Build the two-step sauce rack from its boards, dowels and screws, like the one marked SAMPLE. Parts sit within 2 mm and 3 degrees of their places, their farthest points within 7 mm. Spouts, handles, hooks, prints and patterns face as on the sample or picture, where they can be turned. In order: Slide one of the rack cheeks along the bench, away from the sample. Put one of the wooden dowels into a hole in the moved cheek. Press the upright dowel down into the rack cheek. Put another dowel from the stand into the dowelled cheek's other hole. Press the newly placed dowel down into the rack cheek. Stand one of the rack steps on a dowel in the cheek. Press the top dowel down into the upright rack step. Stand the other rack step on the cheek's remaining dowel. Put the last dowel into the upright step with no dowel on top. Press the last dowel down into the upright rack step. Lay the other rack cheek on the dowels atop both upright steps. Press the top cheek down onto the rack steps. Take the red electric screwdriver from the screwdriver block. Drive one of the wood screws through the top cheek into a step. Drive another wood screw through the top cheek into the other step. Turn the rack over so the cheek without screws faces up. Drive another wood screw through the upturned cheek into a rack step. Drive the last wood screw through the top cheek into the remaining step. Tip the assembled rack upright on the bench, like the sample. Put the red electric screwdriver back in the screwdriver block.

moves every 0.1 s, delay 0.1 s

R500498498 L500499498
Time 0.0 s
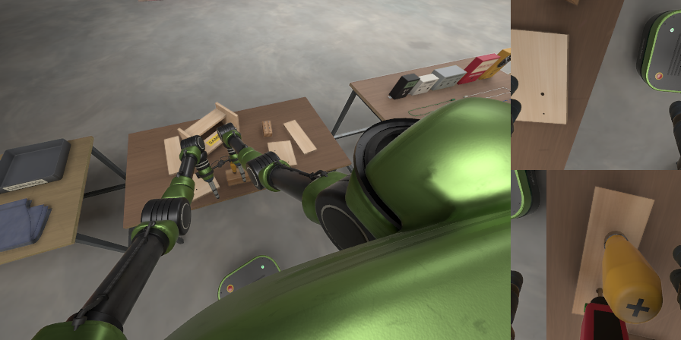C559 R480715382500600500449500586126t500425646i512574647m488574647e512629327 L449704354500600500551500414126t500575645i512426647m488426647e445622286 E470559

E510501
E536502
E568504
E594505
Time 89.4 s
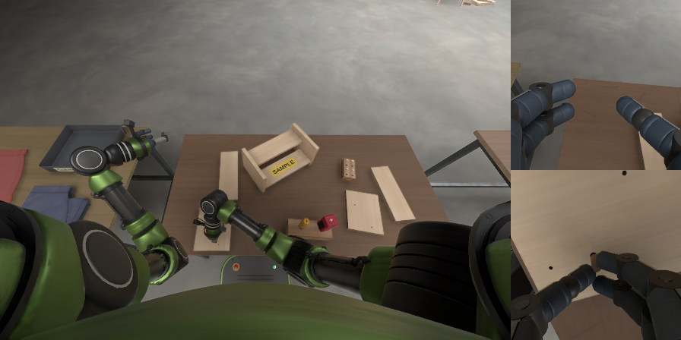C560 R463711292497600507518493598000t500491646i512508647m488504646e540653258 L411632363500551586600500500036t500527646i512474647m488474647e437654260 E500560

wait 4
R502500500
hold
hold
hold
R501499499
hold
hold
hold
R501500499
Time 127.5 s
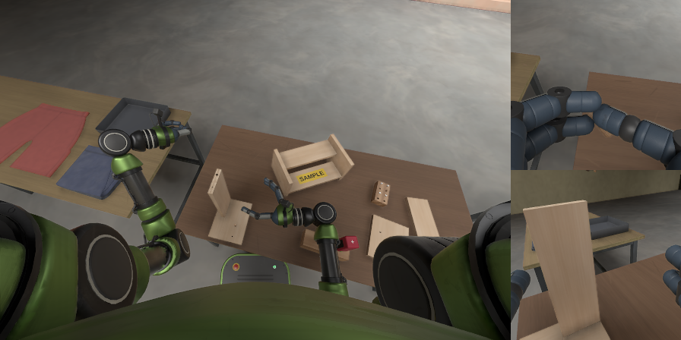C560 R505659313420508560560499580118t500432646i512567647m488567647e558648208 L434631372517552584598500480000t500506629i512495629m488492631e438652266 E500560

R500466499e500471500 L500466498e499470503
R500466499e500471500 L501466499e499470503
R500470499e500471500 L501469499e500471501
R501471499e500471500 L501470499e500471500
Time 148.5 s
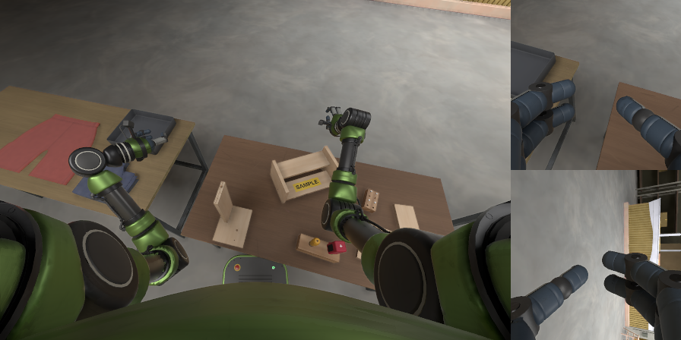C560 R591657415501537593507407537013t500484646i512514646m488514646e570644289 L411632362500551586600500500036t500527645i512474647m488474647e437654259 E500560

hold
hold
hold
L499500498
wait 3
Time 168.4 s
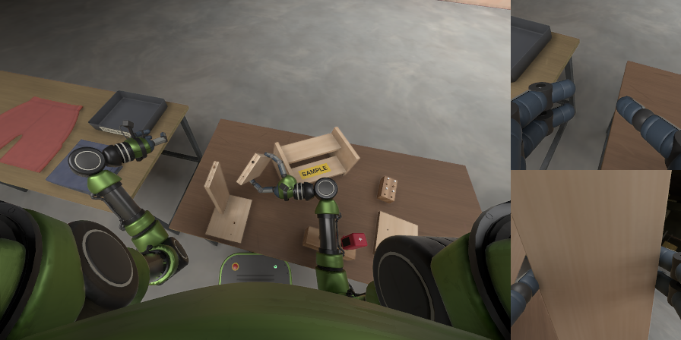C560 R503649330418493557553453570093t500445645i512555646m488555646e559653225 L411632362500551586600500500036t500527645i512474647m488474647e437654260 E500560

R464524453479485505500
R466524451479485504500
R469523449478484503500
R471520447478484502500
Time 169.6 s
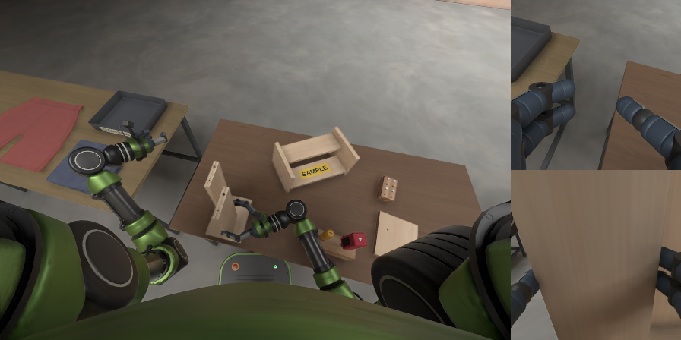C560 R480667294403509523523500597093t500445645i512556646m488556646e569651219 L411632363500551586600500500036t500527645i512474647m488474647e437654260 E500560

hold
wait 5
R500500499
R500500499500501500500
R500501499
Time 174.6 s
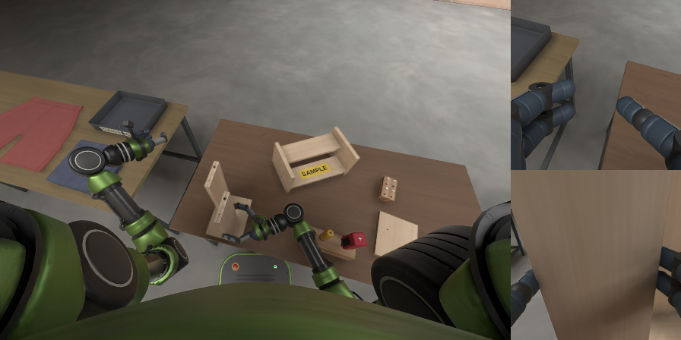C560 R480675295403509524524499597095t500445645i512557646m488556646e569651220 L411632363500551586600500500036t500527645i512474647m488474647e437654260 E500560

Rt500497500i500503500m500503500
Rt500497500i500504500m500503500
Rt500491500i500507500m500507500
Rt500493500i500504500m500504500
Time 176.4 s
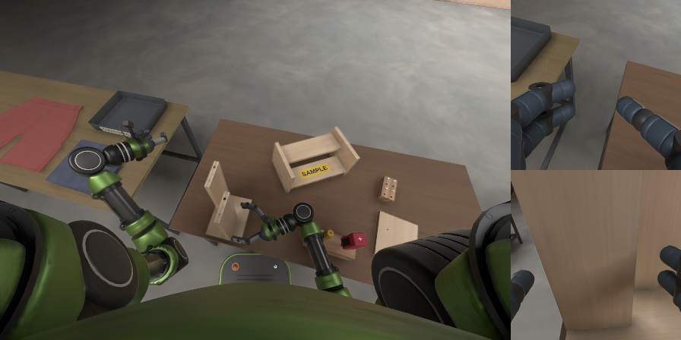C560 R491676297407525526527499596095t500443645i512556646m488555646e565650215 L411632363500551586600500500036t500527645i512474647m488474647e437654260 E500560

R519489540500511478500t500513500i500488500m500487500
R521483547502513478500t500513500i500487500m500487500
R521478552504514479500t500513500i500488500m500487500
R519474555506514479500t500513500i500488500m500488500
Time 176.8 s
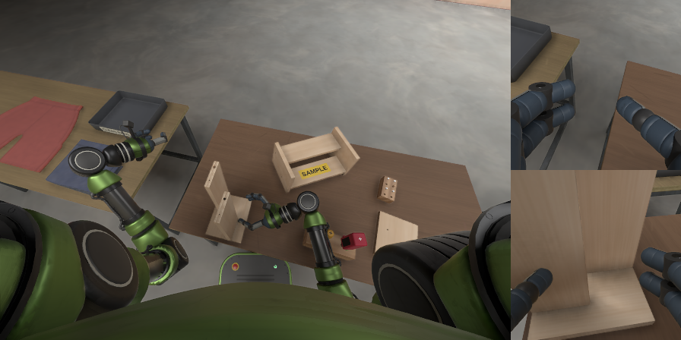C560 R496672310417543537536491593068t500457645i512543646m488542646e563652221 L411632363500551586600500500036t500527645i512474647m488474647e437654260 E500560

R515472556507514479500t500512500i500488500m500488500
R511469556508514480500t500512500i500488500m500488500
R508467555509515480500t500512500i500488500m500488500
R506464554510515481500t500511500i500488500m500488500
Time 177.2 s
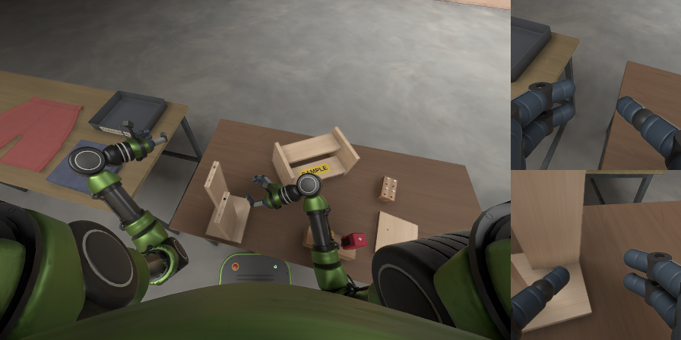C560 R501663330438557554547472584036t500474645i512527647m488526646e561655234 L411632363500551586600500500036t500527645i512474647m488474647e437654260 E500560

R505459552511517483500t500511500i500488500m500488500
R505454551511518485500t500504500i500495500m500496500
R506449548511520488500t500509497i500493498m500493498
R506444545512521490500t500503500i500497500m500497500
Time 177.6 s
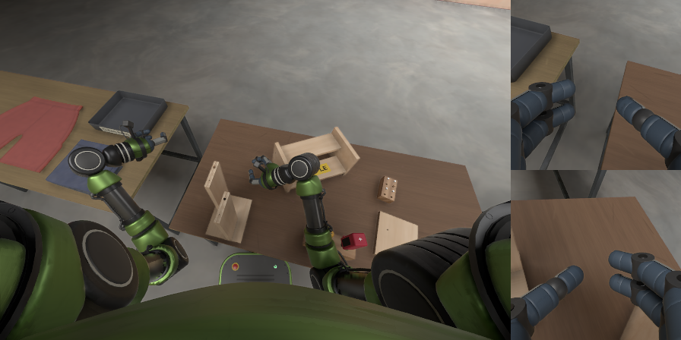C560 R503651345457559568554457572020t500482645i512519646m488518646e558655249 L411632362500551586600500500036t500527645i512474647m488474647e437654260 E500560

R506441540512522493500t500506498i500494499m500495499
R506438536512523496500t500518492i500485495m500486495
R508437532512523498500t500501500i500498500m500498500
R512439531511522500500t500510496i500491497m500491497
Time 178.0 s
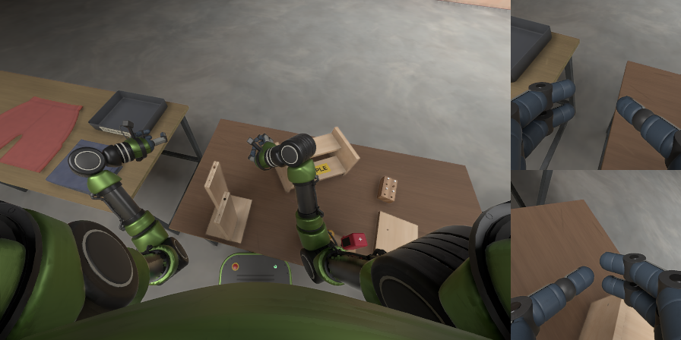C560 R505632358479552583566445551000t500494640i512508644m488508643e552653263 L411632362500551586600500500036t500527645i512474647m488474647e437654259 E500560

R519448533509521501500t500490505i500506503m500506503
R527458538506519502500
R537471543503517501500
R545482547501515501500
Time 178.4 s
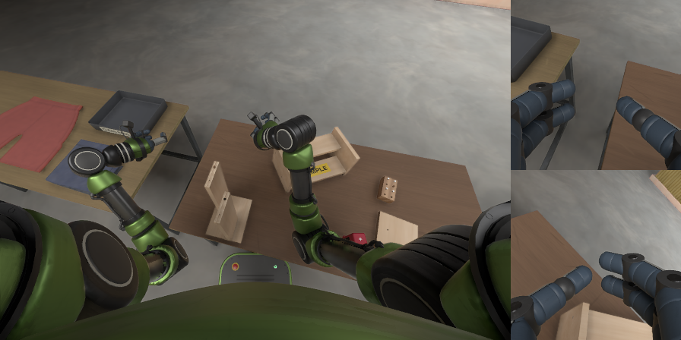C560 R514617372498545589576443530011t500485645i512513646m488514646e547650275 L411632362500551586600500500036t500527645i512474647m488474647e437654259 E500560

R551492547499514500500
R555500545497513500500
R558508540495512500500
R557513535493512500500
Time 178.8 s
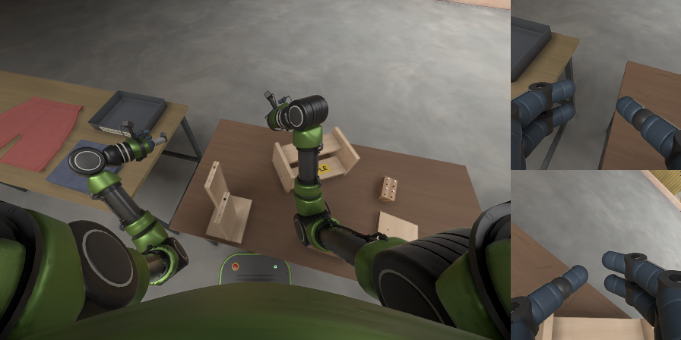C560 R529617384509547588579443522012t500484645i512514646m488514646e550646285 L411632362500551586600500500036t500527645i512474647m488474647e437654259 E500560

R543512523
R525507512
R511503504499502500500
hold
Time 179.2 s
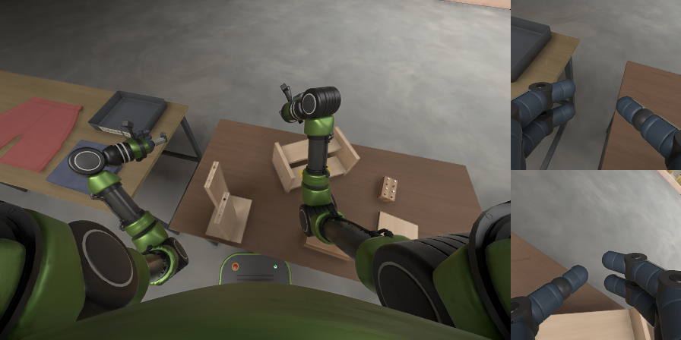C560 R540620390515552584581445519012t500484645i512514646m488514646e553645288 L411632362500551586600500500036t500527645i512474647m488474647e437654259 E500560

hold
hold
R520506507497504501500
R540513515495508501500
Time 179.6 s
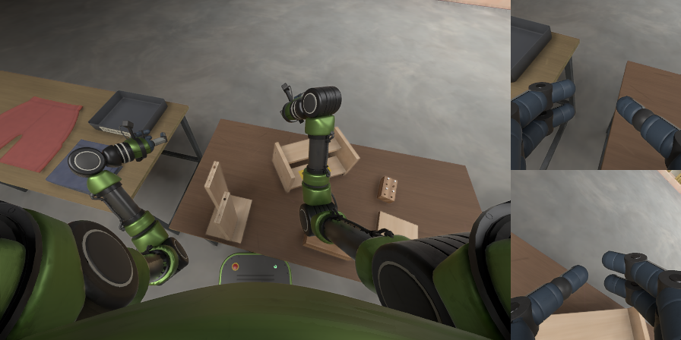C560 R541620391516552584581445519012t500484645i512514646m488514646e554644289 L411632362500551586600500500036t500527645i512474647m488474647e437654259 E500560

R557520520492510501500
R564522521492511502500
R567524518491512502500
R568523515491512502500
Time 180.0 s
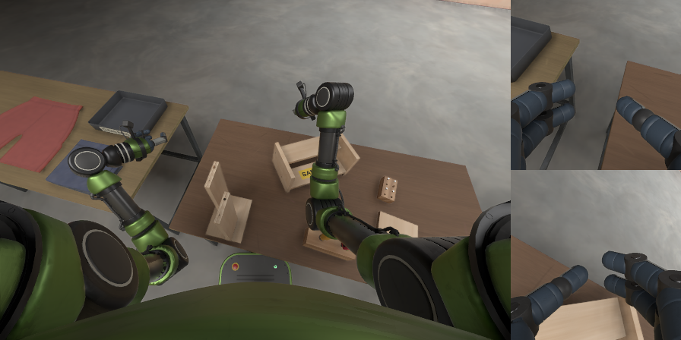C560 R562628398525560576584448513012t500484645i512514646m488514646e559642292 L411632362500551586600500500036t500527645i512474647m488474647e437654259 E500560

R569523511491512503500
R570523508492512503500
R570523504492512503500
R570523501492512504500
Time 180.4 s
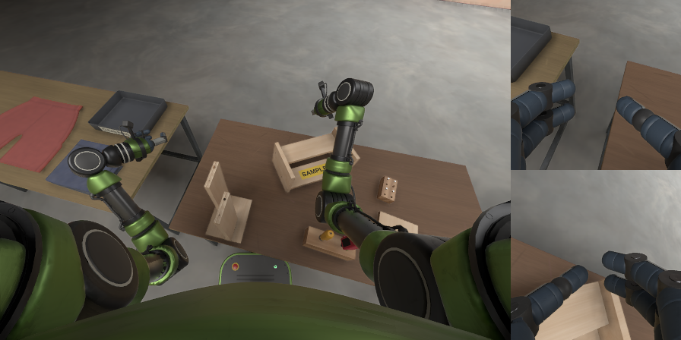C560 R581635401532567567587451508012t500484645i512514646m488514646e567640296 L411632362500551586600500500036t500527645i512474647m488474647e437654259 E500560

R570523498492512504500
R570524494492512504500
R568527490491512505500
R565530486491512506500
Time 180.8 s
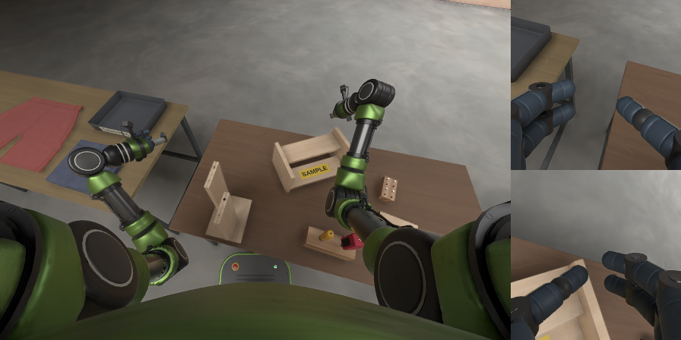C560 R603643400536574556590456501012t500484645i512514646m488514646e576638297 L411632362500551586600500500036t500527645i512474647m488474647e437654259 E500560

R563533482490512506500
R561536479490512507500
R559536475490512507500
R557537472490512508500
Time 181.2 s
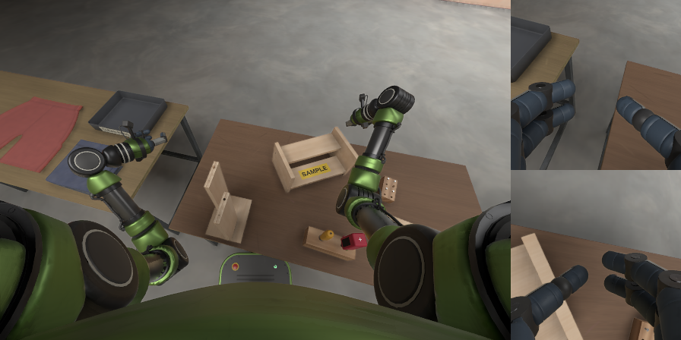C560 R622654394537582543592462493012t500484645i512514646m488514646e584636297 L411632362500551586600500500036t500527645i512474647m488474647e436654259 E500560

R555537469490512508500
R553537466490512509500
R552536463491512509500
R550536460491512510500
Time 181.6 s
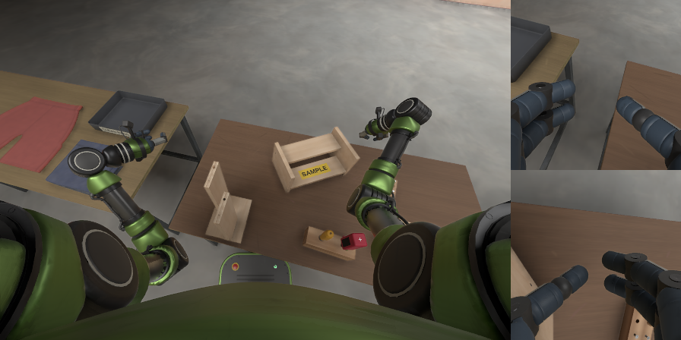C560 R641668382532590528594471484012t500484645i512514646m488514646e591634295 L411632362500551586600500500036t500527645i512474647m488474647e436654259 E500560

R548536456492513510500
R545535453492513510500
R543534451492513511500
R541534449492513511500
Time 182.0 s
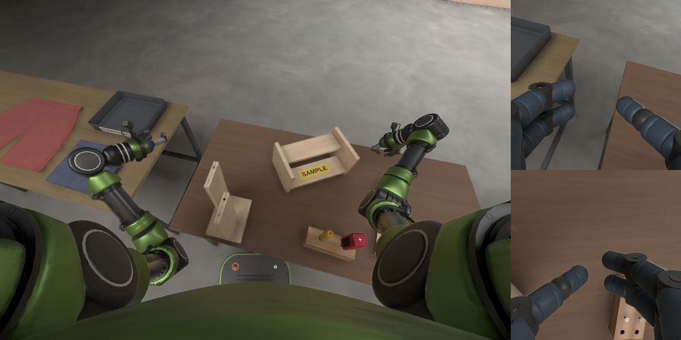C560 R653678370526595517594479474012t500484645i512514646m488514646e599632291 L411632362500551586600500500036t500527645i512474647m488474647e436654259 E500560

R538534446492513512500
R534533444493514512500
R529530446493513512500
R525526451494512510500
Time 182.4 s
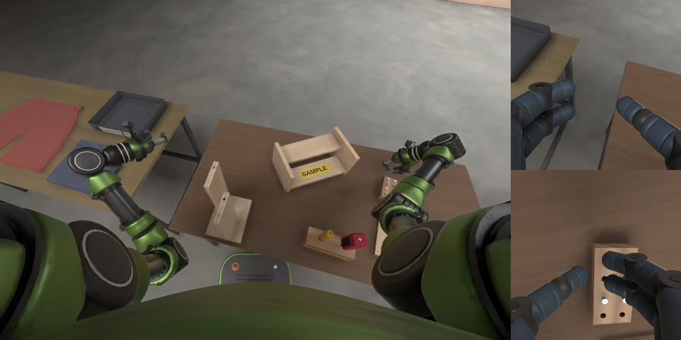C560 R665689353514599506592489462012t500484645i512514646m488514646e607630286 L411632362500551586600500500036t500527645i512474647m488474647e436654259 E500560

R518520461495509508500
R511514472497507506500
R505507483
hold
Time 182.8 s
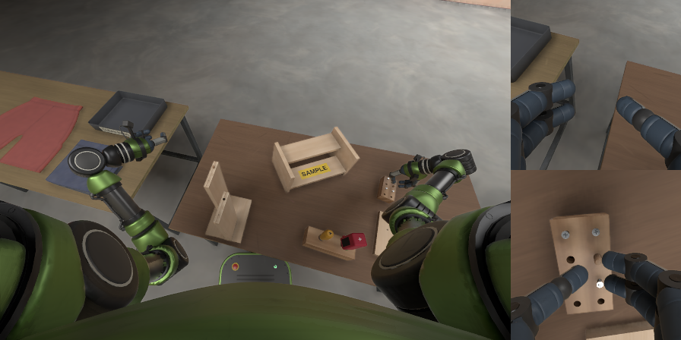C560 R669695342507600501589494454012t500484645i512514646m488514646e611629283 L411632362500551586600500500036t500527645i512474647m488474647e436654259 E500560

hold
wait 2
R499500499
hold
R499502500
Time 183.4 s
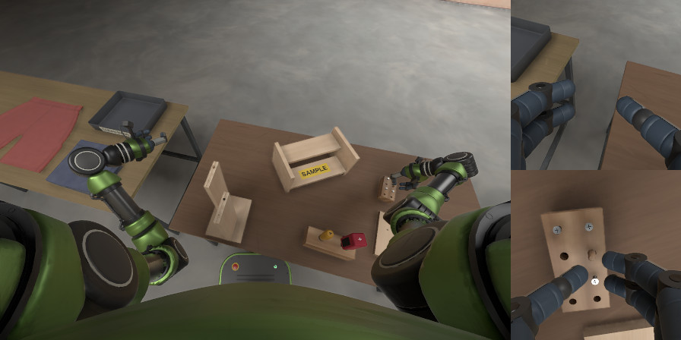C560 R669695342507600501589494454012t500484645i512514646m488514646e612629283 L411632362500551586600500500036t500527645i512474647m488474647e436654259 E500560

R498503500
R498505500
R498507500
R498509499
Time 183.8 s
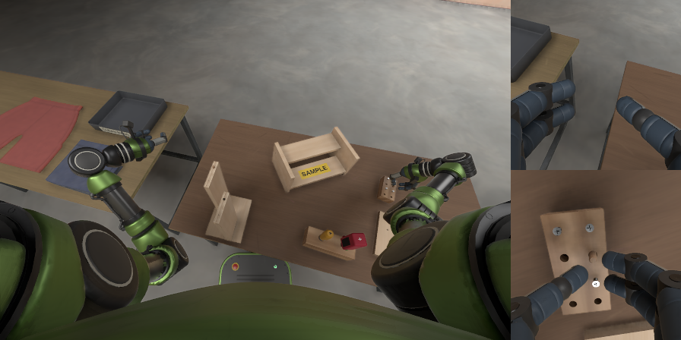C560 R669696342507600501589494454012t500484645i512514646m488514646e612629283 L411632362500551586600500500036t500527645i512474647m488474647e436654259 E500560

R499509499
R499508499
R499506499
R499504499
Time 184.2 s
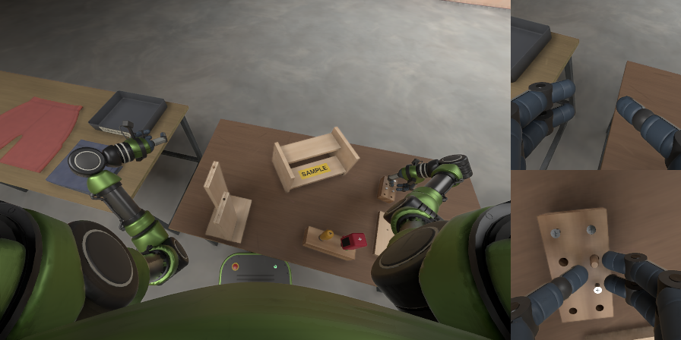C560 R669700342507600501589494454012t500484645i512514646m488514646e612628283 L411632362500551586600500500036t500527645i512474647m488474647e436654259 E500560

hold
hold
hold
Rt500503500i500496500m500497500
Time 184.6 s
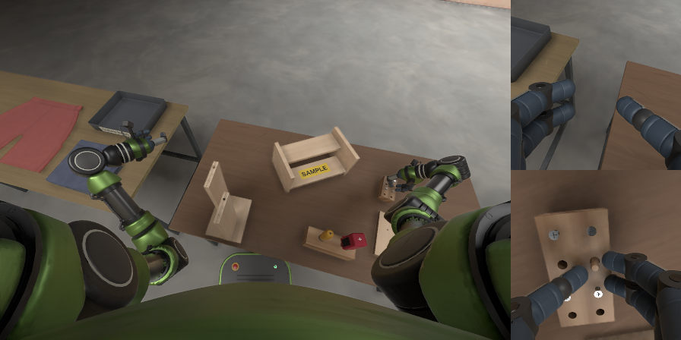C560 R669701342507600501589494454011t500485645i512513646m488514646e612628284 L411632362500551586600500500036t500527645i512474647m488474647e436654259 E500560

Rt500504500m500496500
Rt500504500i500495500m500496500
Rt500504500i500495500m500496500
Rt500504500i500495500m500496500
Rt500504500i500495500m500496500
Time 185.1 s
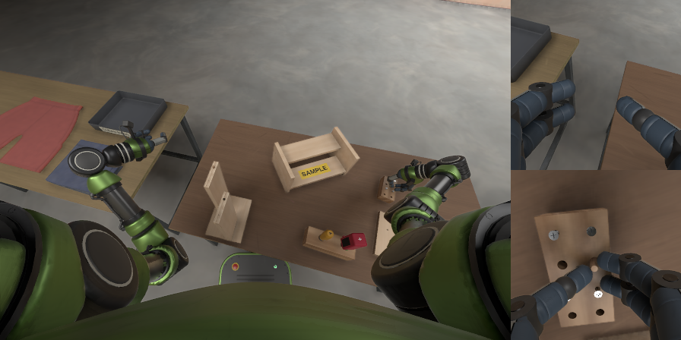C560 R669700342507600501589494454003t500489645i512509647m488509646e612628284 L411632362500551586600500500036t500527645i512474647m488474647e436654259 E500560

Rt500499500i500500499m500495500
Rt500502499i500497499m500499500
Rt500503498i500496498m500500499
R499497500t500504498m500500499
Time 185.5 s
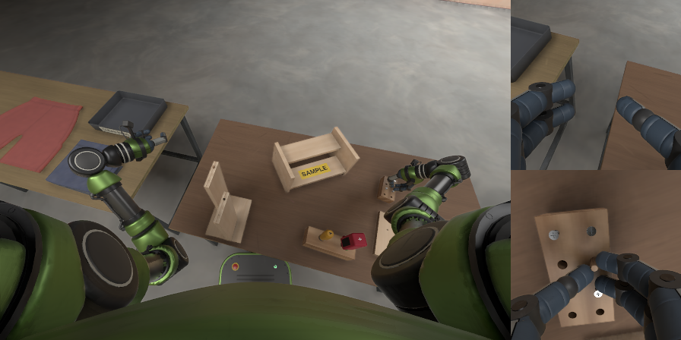C560 R669700342507600501589494454000t500490645i512509647m488506646e612628284 L411632362500551586600500500036t500527645i512474647m488474647e436654259 E500560

R499495500t500504499
R499491499
R499487499i500495498
R499483499
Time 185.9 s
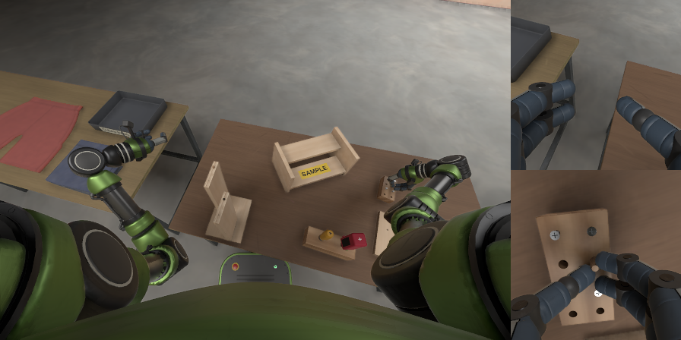C560 R669699342507600501589494454000t500491645i512508647m488506646e612628283 L411632362500551586600500500036t500527645i512474647m488474647e436654259 E500560

R499480499
R499480499
R499482499
R499488499
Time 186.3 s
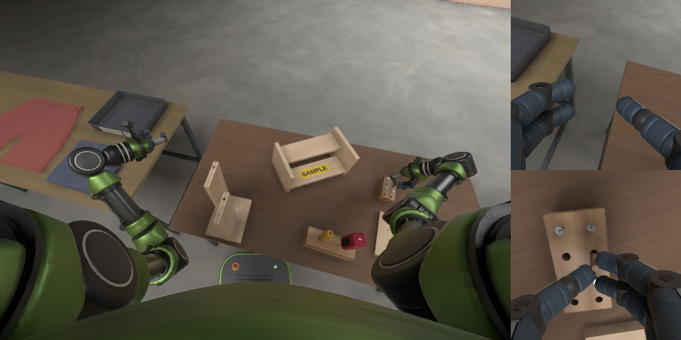C560 R669693342507600501589494454000t500491645i512508647m488506646e611629283 L411632362500551586600500500036t500527645i512474647m488474647e436654259 E500560

hold
hold
R499498499
hold
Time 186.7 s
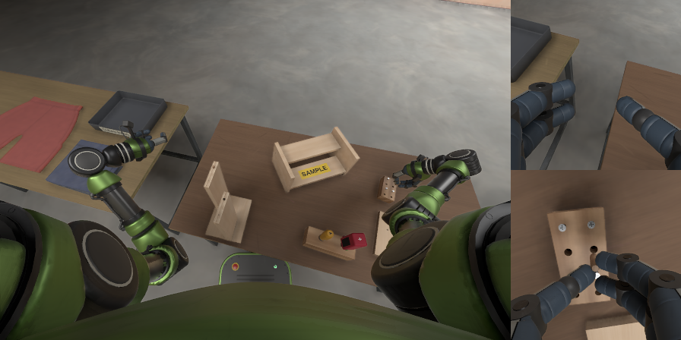C560 R669691342507600501589494454000t500491645i512508647m488506646e611629283 L411632362500551586600500500036t500527645i512474647m488474647e436654259 E500560

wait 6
R499497499 L499498499
R499492499e500493501 L499494499e500494501
R499486499e500486501 L499487499e500487501
R499478499e500478501 L499479498e500479500
R499471499e500473501 L499471498e499474502
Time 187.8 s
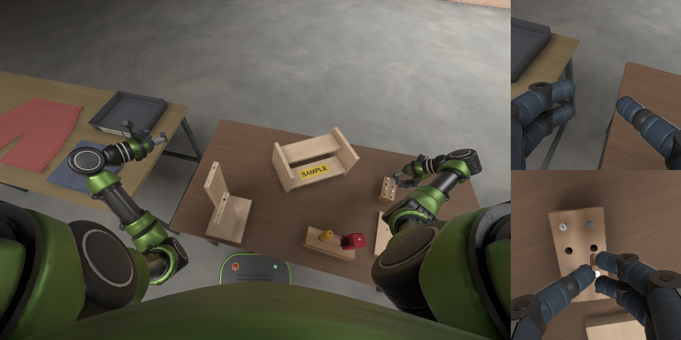C560 R669691342507600501589494454000t500491645i512508647m488506646e611628283 L411632362500551586600500500036t500527645i512474647m488474647e436653259 E500560

R499465499e500471501 L499466498e498471503
R499464499e500470501 L499465499e497470504
R499466499e500470501 L499467499e498470503
R499468499e500470501 L499469499e499471502
